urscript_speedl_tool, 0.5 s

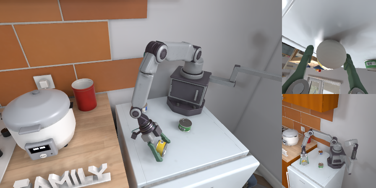R 107 593 440, 55 80 -24, 45 -4 89, 86. Camera 627, 1 56 83, 100 -2 0

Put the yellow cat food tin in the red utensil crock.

speedl(in_tool([0.000, 0.002, 0.002, -0.12, 0.71, 0.06]), a=5)
rq_move(35)
